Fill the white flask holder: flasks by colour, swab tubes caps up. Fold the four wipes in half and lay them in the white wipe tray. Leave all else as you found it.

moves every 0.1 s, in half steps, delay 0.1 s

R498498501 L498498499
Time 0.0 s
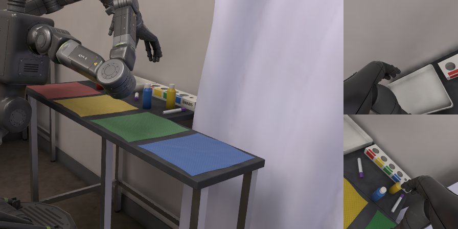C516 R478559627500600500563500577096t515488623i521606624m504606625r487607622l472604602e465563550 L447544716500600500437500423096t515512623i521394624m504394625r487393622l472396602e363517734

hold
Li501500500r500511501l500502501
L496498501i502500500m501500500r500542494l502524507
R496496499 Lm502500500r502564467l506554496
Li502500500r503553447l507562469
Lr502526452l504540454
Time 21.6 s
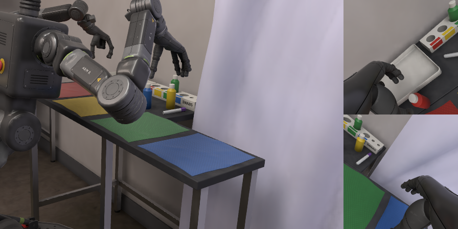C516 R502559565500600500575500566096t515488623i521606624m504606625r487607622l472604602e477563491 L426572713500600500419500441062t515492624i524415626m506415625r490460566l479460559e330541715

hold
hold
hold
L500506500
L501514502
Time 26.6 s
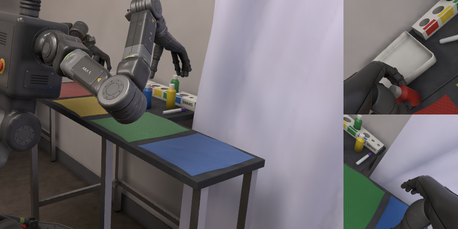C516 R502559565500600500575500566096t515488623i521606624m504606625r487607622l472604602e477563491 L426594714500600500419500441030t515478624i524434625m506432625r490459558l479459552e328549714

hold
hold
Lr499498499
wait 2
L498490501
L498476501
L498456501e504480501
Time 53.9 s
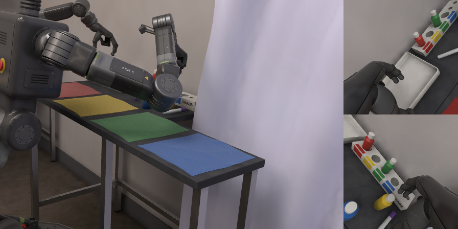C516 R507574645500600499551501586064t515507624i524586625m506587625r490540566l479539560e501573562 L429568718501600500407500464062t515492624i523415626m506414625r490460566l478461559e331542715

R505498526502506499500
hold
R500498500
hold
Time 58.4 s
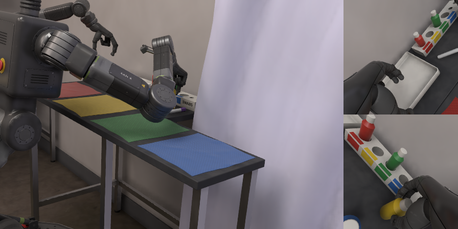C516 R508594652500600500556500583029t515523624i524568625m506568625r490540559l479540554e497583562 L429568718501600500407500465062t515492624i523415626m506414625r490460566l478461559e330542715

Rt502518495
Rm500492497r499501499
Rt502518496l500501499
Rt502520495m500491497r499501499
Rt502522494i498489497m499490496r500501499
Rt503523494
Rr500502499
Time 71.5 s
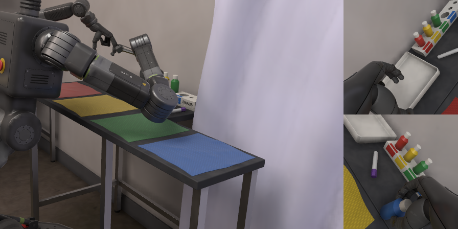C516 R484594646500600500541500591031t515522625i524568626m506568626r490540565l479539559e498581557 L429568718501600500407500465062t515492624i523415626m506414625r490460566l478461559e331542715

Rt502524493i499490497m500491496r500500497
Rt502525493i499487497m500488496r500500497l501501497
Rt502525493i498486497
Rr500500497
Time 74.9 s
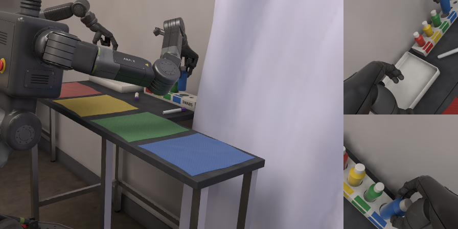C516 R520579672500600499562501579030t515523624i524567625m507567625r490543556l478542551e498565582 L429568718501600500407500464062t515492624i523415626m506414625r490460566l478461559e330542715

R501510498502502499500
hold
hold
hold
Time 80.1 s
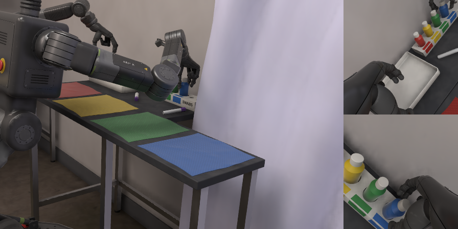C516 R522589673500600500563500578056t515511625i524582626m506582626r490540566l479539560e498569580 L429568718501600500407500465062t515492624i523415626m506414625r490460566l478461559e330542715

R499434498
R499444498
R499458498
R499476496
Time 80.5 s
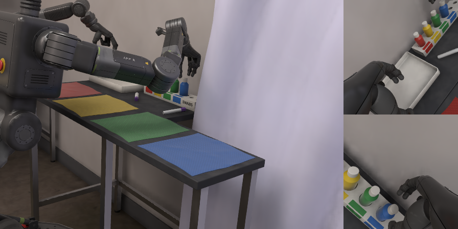C516 R522577673500600500563500578056t515511625i524582626m506582626r490540566l479539560e498563583 L429568718501600500407500465062t515492624i523415626m506414625r490460566l478461559e330542715

hold
hold
hold
R495496495500502500500t500504500i499495500m501494500
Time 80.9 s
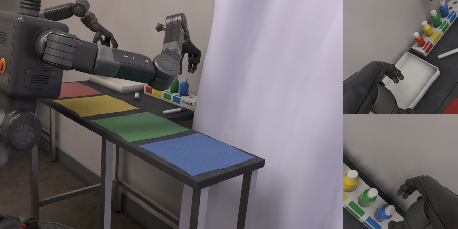C516 R522574673500600500563500578056t515511625i524582626m506582626r490540566l479539560e498562584 L429568718501600500407500464062t515492624i523415626m506414625r490460566l478461559e330542715

R485496490502508499500
R471498483502516501500t500505500i500495500
R458500476505522503500t500504500i500495500m500495500
R447500473505526503500t500504500
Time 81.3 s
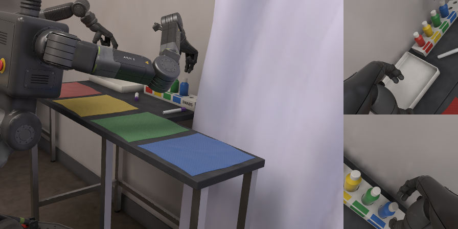C516 R518574671500600501569499573046t515516625i524577626m507577626r490540566l479539560e498563583 L429568718501600500407500465062t515492624i523415626m506414625r490460566l478461559e330542715

R439504473505530503500t500504500
R431512481505532505500t500505499i500497499m500497499l500500499e491520506
R431520491505534505500t500502500i500500499m500500499l501500500
R430530500505534505500
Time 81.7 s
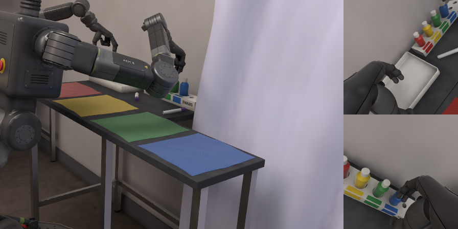C516 R505576667498600507583498556037t515521624i524572625m506572625r490540566l478539559e498568582 L429568718501600500407500464062t515492624i523415626m506414625r490460566l478461559e330542715

R429534506505532503500t500499500i500501500
R426540511505532503500
R427542513507532504500e469522539
R427544515505532505500e480500534
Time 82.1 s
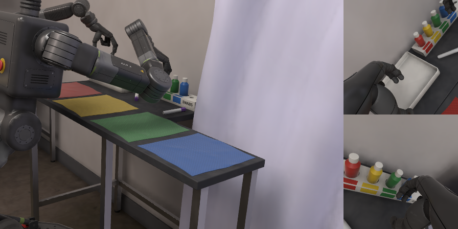C516 R490584669498599511594498535038t515520624i524573625m506573625r490540566l479539560e492574588 L429568718501600500407500464062t515492624i523415626m506414625r490460566l478461559e330542715

R427542515505532503500e492468533
R435538513505530503500e499454533
R447532510505526503500e496456532
R460524506503520503500e495470526
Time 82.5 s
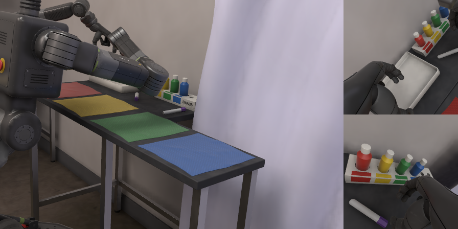C516 R476593672499599516599499514038t515520624i524573625m506573625r490540566l479539560e490570595 L429569718501600500407500464062t515492624i523415626m506414625r490460566l478461559e331542715

R476512502503512503500e494480516
R489504499502506501500e496492507
Re499496502
hold
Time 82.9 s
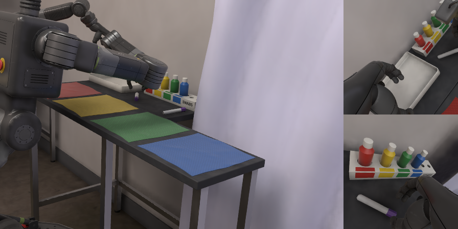C516 R472595673500598517600499506038t515520624i524573625m506573625r490540566l479539560e489565599 L429568718501600500407500465062t515492624i523415626m506414625r490460566l478461559e331542715

R499498498
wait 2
R499506498
R499516498e504496499
R499528498e507490496
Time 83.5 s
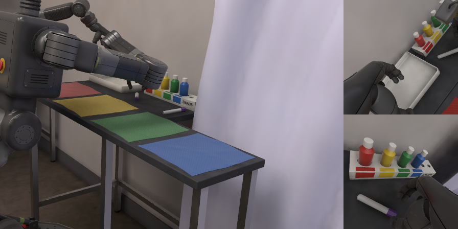C516 R472596673499598517600500506038t515520624i524573625m506573625r490540566l479539560e489566599 L429568718501600500407500465062t515492624i523415626m506414625r490460566l478461559e331542715

R499532496501500502500e507486496
R499530496e505490497
R499522496e502492499
R499510498
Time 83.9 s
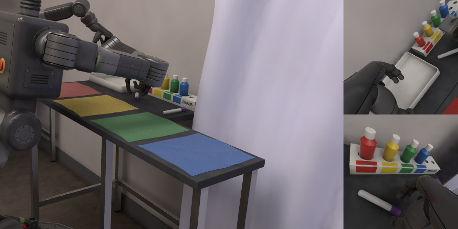C516 R471602673499598517600500506038t515520624i524573625m506573625r490540566l479539560e490564598 L429568718501600500407500465062t515492624i523415626m506414625r490460566l478461559e331542715

R499502498
hold
hold
hold
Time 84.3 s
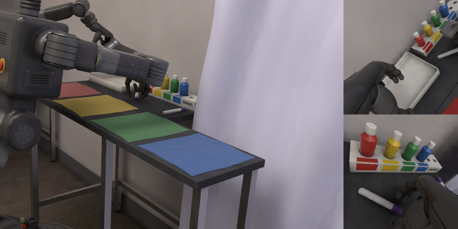C516 R471604673498598517600501506038t515520624i524573625m506573625r490540566l479539560e490563598 L429568718501600500407500464062t515492624i523415626m506414625r490460566l478461559e331542715

hold
R501500498e501490502
R501504498e502484501
R501504498e503484503
R499504496e503486503
R499502498e501486504
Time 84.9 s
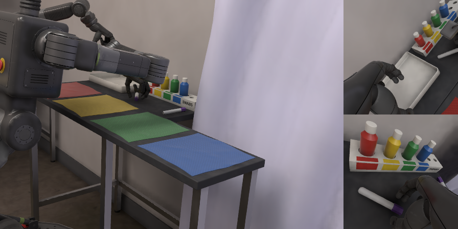C516 R471605673499598517600500506038t515520624i524573625m506573625r490540566l479539560e491561598 L429568718501600500407500464062t515492624i523415626m506414625r490460566l478461559e331542715

R499502498e501484502
R501504498e501486502
R501506496e501490502
R501504498
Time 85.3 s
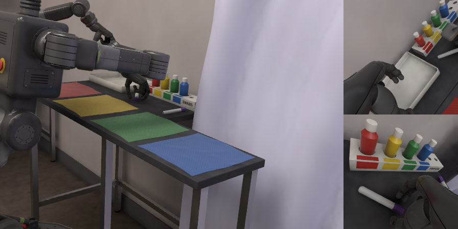C516 R471606673499598517600500506038t515520624i524573625m506573625r490540566l479539560e491558598 L429568718501600500407501465062t515492624i523415626m506414625r490460566l478461559e331542715

R501502498499500498500
R499504498
hold
R499498498m500501501
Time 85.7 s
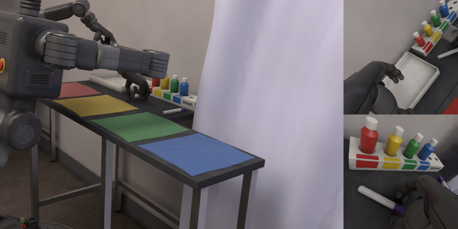C516 R472607673500599517600499506038t515520624i524573625m506573624r490540566l479539560e491558598 L429568718501600500407500464062t515492624i523415626m506414625r490460566l478461559e331542715

hold
hold
R499498496m500501501
hold
hold
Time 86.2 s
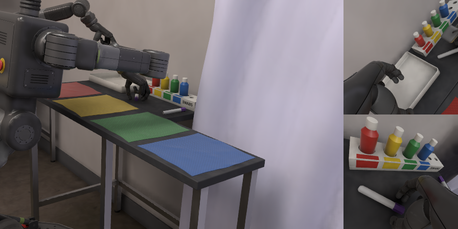C516 R472607673499599517600500506038t515520624i524573625m506573625r490540566l479539560e491558598 L429568718501600500407500465062t515492624i523415626m506414625r490460566l478461559e331542715

Rt500504500i500497500m500496500
Rt500509500i500492500m500491500
Rt500512500i500489500m500488500
Rt500511500i500489500m500488500
Rt500504499i500499500m500497499
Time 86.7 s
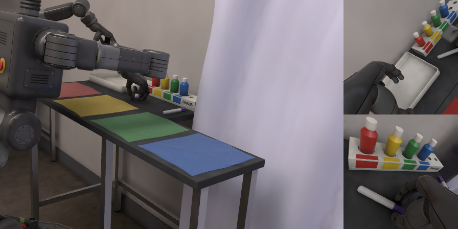C516 R472607673500599517600499506021t515529624i524564625m507565626r490540566l479539560e491557598 L429568718501600500407500465062t515492624i523415626m506414625r490460566l478461559e331542715

Rt501514496i499494498m499492497r500500498l500500498
Rt503525490i498489496m499488494r500500497
Rt503527488i498486495m499485493l500500497
Rt502518493i499491497m499490496r500500497
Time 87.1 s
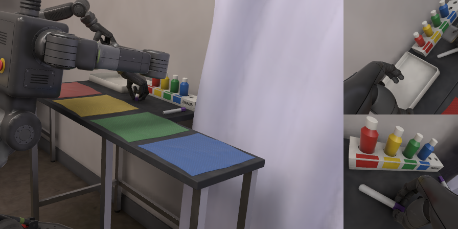C516 R472607673499599517600500506012t515535623i523562625m506562625r490540564l479539558e491558598 L429568718501600500407500465062t515492624i523415626m506414625r490460566l478461559e331542715

Ri499490497r500500497l501500498
Rt501517494l501501498
Rt501516494i499491497r500500497l501501498
Rl500500498
Rt501515495m500491497r500501497l500500498
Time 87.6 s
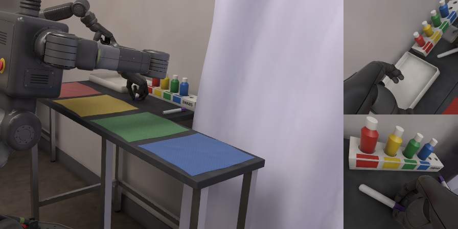C516 R472607673499599517600500506012t515535623i524561625m506561625r490540560l479540555e491558598 L429568718501600500407500464062t515492624i523415626m506414625r490460566l478461559e331542715

Ri498492498m500492497l500500498
Rr500501498l500501498
Rt501515495i499493498
Rm500493497r499501498l500501499
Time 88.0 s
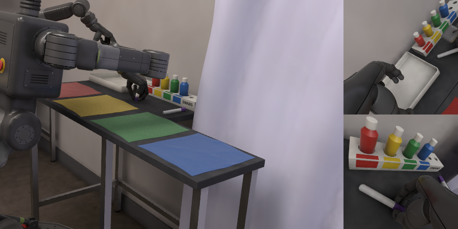C516 R472607673499599517600500506012t515534624i523561625m506561625r490541557l479541552e491558598 L429568718501600500407500465062t515492624i523415626m506414625r490460566l478461559e331542715

Rt501514495l500501499
Rr499501499
Rt500513496i499494498r500502499
hold
hold
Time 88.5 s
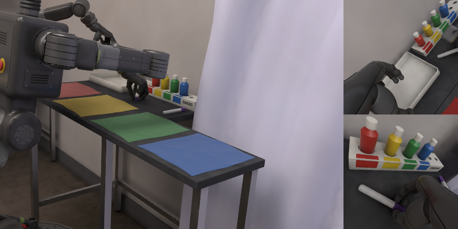C516 R472607673499599517600500506012t515534624i524561625m506561625r490542556l478542551e491558598 L429568718501600500407500465062t515492624i523415626m506414625r490460566l478461559e331542715

R499490498499498498500
R499480498497496497500
R498460499494490491500e499464511
R498444499493486487500e497436513
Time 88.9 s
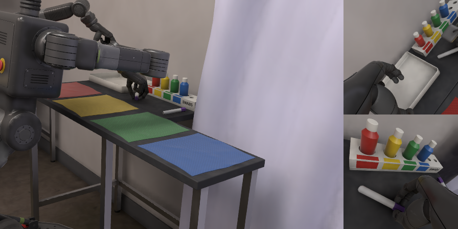C516 R472605673500599516600499507013t515534624i524561625m506561625r490543556l478542551e491557598 L429568718501600500407500465062t515492624i523415626m506414625r490460566l478461559e331542715

R499434498489482482500e495426514
R503432497486480479500e491422513
R509444494486480477500e493426506
R516456490486478477500e497438497
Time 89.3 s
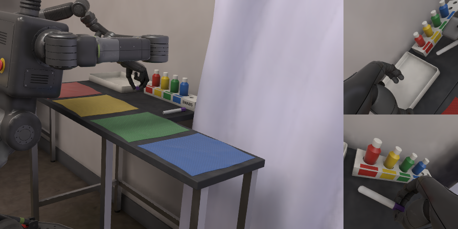C516 R472594673511599509597488520013t515534624i524561625m506561625r490543556l478542551e490543601 L429568718501600500407500464062t515492624i523415626m506414625r490460566l478461559e331542715

R519468487486478477500e498456494
R522472488486478477500
R521476486486478477500
R521480486486478477500
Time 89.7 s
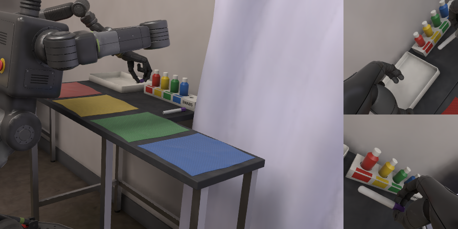C516 R476586671526596502590475536013t515534624i524561625m506561625r490543556l478542551e490532600 L429568718501600500407500464062t515492624i523415626m506414625r490460566l478461559e331542715

R521480486486478477500
R521480486486478477500i499494498m500494498
R521480486486478477500
R521482484486478477500
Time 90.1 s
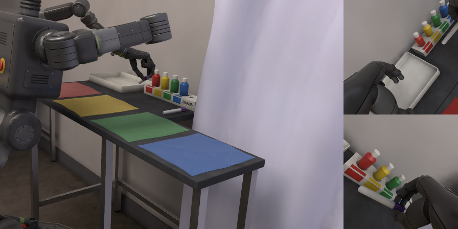C516 R481582668542591497578466553013t515534624i524561625m506561625r490543556l478542551e491527597 L429568718501600500407500465062t515492624i523415626m506414625r490460566l478461559e331542715

R521480484486478477500e503470481
R523482484484478477500t501513496e501468481
R523480486486478477500e503472479
R523482486486478477500e505476478
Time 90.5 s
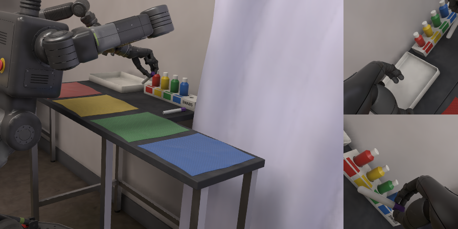C516 R487578666557582496562461568013t515534624i523561625m507562625r490543556l478542551e491521593 L429568718501600500407501465062t515492624i523415626m506414625r490460566l478461559e331542715

R521480484486478477500
R520486482484478477500e511488472
R523480486486478477500
R525482483486478477500
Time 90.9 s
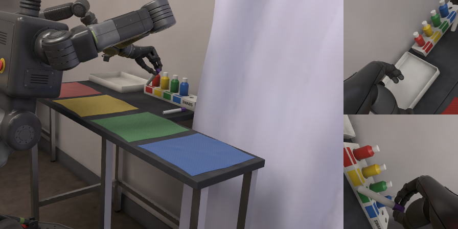C516 R492575663570571497543460581013t515534624i523561625m507562625r490543556l478542551e493516588 L429568718501600500407500465062t515492624i523415626m506414625r490460566l478461559e331542715

R526484483486478477500
R526484483486478477500
R528486482486478479500
R531488484486478479500
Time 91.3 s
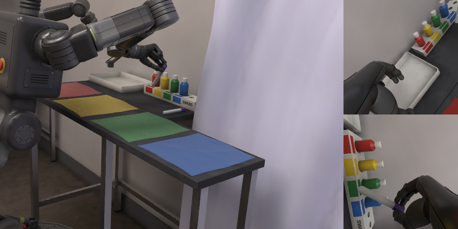C516 R497571660581558503523464590013t515534624i523561625m507562625r490543556l478542551e494513581 L429568718501600500407500465062t515492624i523415626m506414625r490460566l478461559e330542715

R535490483486476477500
R537492484486476477500
R541494483486478477500e520510443
R545496484486478477500e526528435
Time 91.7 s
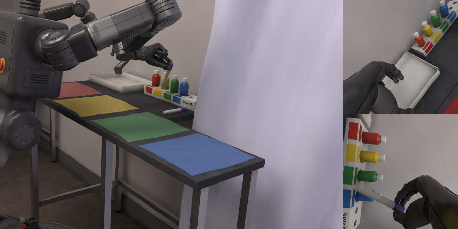C516 R505569658589545511502472596013t515534624i523561625m507562625r490543556l478542551e496510571 L429568718501600500407500465062t515492624i523415626m506414625r490460566l478461559e330542715

R549500483486478477500t502514496i499493498m499493497e527536431
R553500482486478477500t502516494i499492497m499492496e522534428
R553502482486478477500t503518494i498491497m499491496e518538433
R556508483486476477500t502519493e516540428
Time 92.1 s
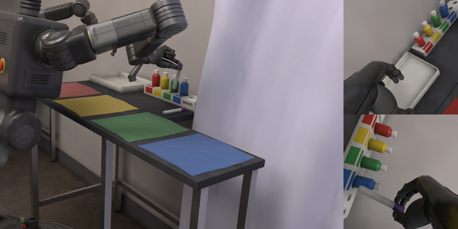C516 R515568655592532521483483597012t515534624i524561625m506561625r490543556l478542551e501516558 L429568718501600500407500465062t515492624i523415626m506414625r490460566l478461559e330542715

R560506486486478479500e513544432
R563512489486480479500i499490496e511552441 Le500500500
R562514500492486486500e509546463
R554520509
